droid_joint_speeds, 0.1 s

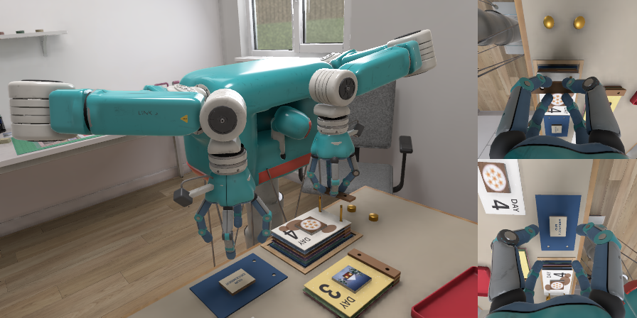R joints 76 94 -66 127 103 -85 -85, 350 -363 971, -1 -1 -100, -71 70 0, 76, tips 0 -45 123, 45 0 124, 0 45 123, -45 0 123. L joints 108 12 -79 86 -77 83 141, 347 -100 968, 1 0 -100, 70 71 1, 25, tips 0 19 122, 20 0 123, 0 -19 123, -18 0 122. Torso joints 401. Base. Camera 780 -653 1308, -76 55 -36, 61 79 -8

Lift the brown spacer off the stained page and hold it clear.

[0.00, -0.01, 0.00, 0.00, 0.00, 0.00, 0.01, 0.55, 0.000, -0.018, -0.004, 0.012, 0.000, -0.005, 0.000, 0.012, -0.005, -0.012, 0.000, -0.005, -0.13, 0.66, -0.01, 0.76, -0.02, -0.03, 0.09, 0.92, 0.000, 0.000, 0.000, 0.000, 0.000, 0.000, 0.000, 0.000, 0.000, 0.000, 0.000, 0.000, 0.000, 0.000, 0.000, 0.00]
